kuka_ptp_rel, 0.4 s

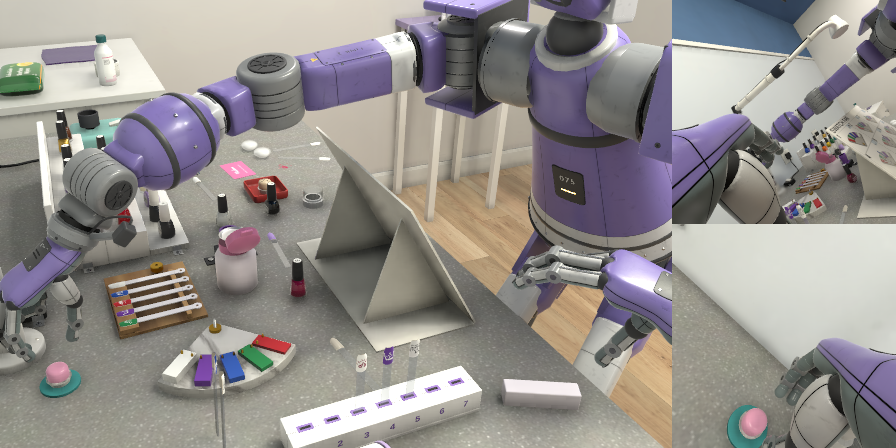R joints 114 32 -95 40 79 -44 24, 746 -321 65, 0 0 -100, 99 -14 0, 40, tips 15 19 124, 24 74 126, 6 75 125, -10 40 66. L joints 31 51 15 117 127 -74 -51, 385 192 209, 5 -68 -73, -22 70 -68, 96, tips 15 12 123, 21 -106 124, 4 -106 125, -13 -107 122. Torso joints 351. Base. Camera 933 425 613, -60 -64 -48, -73 68 1

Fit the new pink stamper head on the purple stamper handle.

R: PTP_REL {A1 -3.37, A2 -3.18, A3 0.80, A4 -4.26, A5 -0.60, A6 2.74, A7 -0.41}
R: GRIP(22.4)
R: SET_thumb({thumb_x -0.1, thumb_y 10.9, thumb_z 0.0})
R: SET_index({index_x 0.0, index_y -10.7, index_z 0.0})
R: SET_middle({middle_x 0.0, middle_y -10.3, middle_z 0.0})
